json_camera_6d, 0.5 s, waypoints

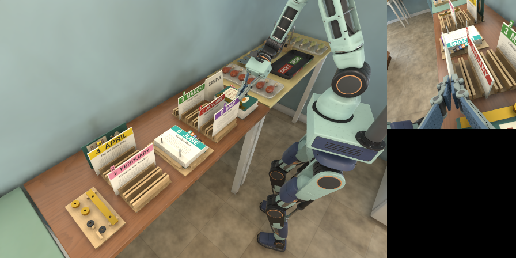R 211 -150 1014, -54 84 0, -74 -48 48, 3. Base. Camera 744, 2 -72 -69
{"arm": {"position": [0.211, -0.150, 1.014], "rotation": [-0.401, -0.256, -0.879, -0.737, -0.480, 0.476], "gripper": 0.003}, "base": [0.000, 0.000, 0.000]}

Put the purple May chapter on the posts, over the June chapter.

{"arm": {"position": [0.194, -0.178, 0.966], "rotation": [-0.444, -0.435, -0.783, -0.657, -0.436, 0.615], "gripper": 0.000}, "base": [0.000, 0.000, 0.000]}
